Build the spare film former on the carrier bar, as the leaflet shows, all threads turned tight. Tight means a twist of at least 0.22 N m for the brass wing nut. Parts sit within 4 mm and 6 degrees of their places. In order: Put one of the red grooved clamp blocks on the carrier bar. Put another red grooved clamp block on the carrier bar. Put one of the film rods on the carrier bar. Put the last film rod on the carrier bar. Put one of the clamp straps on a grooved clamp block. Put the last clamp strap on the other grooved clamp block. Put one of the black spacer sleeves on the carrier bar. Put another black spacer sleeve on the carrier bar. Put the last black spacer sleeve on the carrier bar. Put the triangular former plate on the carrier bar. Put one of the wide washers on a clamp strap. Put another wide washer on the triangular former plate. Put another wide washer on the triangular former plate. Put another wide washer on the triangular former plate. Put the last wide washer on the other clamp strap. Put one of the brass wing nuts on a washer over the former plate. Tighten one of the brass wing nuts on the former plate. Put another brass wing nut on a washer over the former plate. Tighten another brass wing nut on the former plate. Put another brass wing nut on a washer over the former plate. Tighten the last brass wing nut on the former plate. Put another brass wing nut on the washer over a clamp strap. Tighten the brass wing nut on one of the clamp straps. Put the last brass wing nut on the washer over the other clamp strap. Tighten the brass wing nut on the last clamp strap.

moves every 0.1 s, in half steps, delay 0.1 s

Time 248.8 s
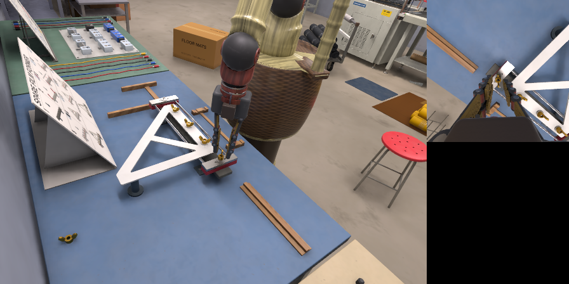C539 R521624395499600499403499523025e546471454

R542506505
R521514486
R485522457
R447520446
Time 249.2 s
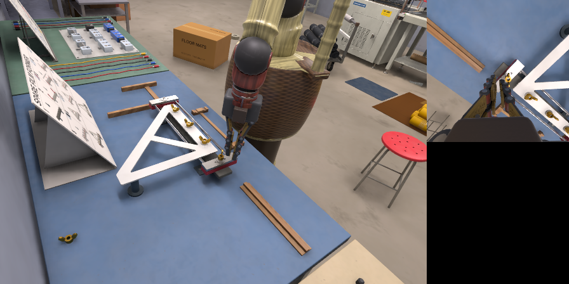C539 R527626393499600500403499523003e550472453

R424510463
R431498507
R457494553
R490494586
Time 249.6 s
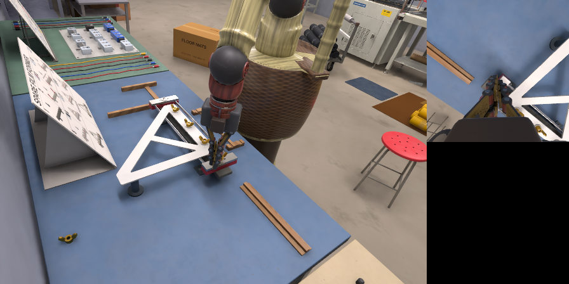C539 R514629388500600500403500523000e542477448

R514494597
R541496575
R567498534
R573500485
